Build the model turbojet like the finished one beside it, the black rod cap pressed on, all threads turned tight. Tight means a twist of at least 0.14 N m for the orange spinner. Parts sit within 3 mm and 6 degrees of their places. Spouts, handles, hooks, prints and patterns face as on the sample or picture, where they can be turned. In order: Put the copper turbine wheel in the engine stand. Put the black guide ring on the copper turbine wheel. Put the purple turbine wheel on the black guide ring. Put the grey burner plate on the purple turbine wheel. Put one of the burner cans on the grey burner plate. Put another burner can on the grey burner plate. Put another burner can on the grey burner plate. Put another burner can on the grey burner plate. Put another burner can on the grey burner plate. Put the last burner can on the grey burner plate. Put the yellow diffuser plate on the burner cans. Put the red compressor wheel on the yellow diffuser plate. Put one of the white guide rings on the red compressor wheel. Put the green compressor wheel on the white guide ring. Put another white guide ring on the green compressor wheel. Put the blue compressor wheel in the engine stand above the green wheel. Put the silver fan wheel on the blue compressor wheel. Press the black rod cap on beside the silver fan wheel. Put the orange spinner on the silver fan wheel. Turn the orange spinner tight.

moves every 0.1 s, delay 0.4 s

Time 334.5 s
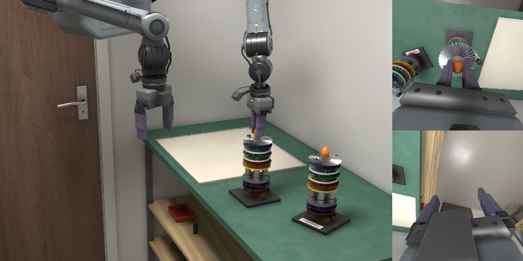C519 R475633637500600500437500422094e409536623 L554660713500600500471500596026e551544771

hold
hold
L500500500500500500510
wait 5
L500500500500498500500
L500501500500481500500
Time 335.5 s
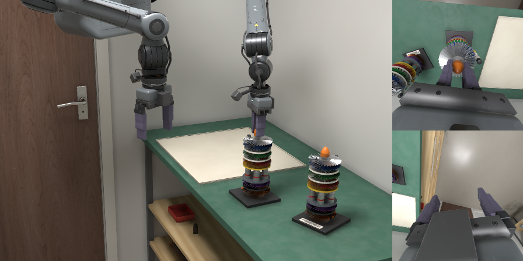C519 R475633637500600500437500422094e409536623 L554660713500600500472500596029e551544771

L500501500500459500500
L500501500500448500500
L500501500500447500500
L500501500500446500500
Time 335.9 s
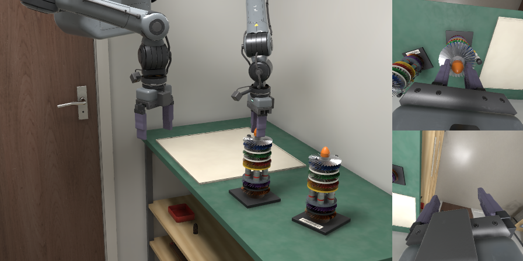C519 R475633637500600500437500422094e409536623 L554660713500600500467500594036e551544771

L500500500500446499500
L500500500500446500500
L500500500500446500500
L500500501500446500500e500510504
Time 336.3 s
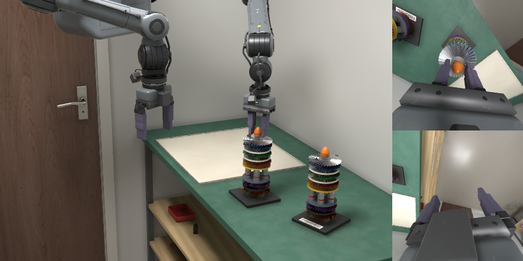C519 R475633637500600500437500422094e409536623 L554661713500600500411500545036e553550775

L500500500500446500500
L501500500500446500500
L500501500500446500500
L500500500500446500500
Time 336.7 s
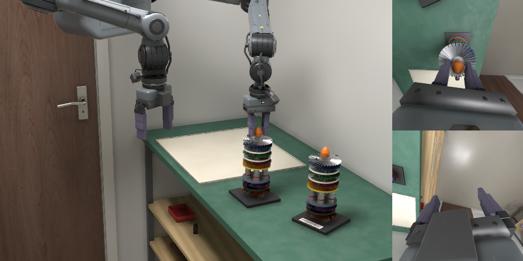C519 R475633637500600500437500422094e409536623 L554661713500600500406500465036e553556778

L500500500500446500500
L500500500500446500500
L500500500500446500500e499509502
L500500500500446500500e501499499
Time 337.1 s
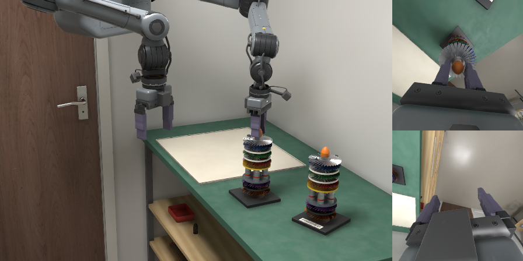C519 R475633637500600500437500422094e409535623 L554661713500600500463500407036e553561780

L500500500500446500500
L500500499500447500500e500499499
L499501500500446500500e500499499
L500499500500446500500e500498499
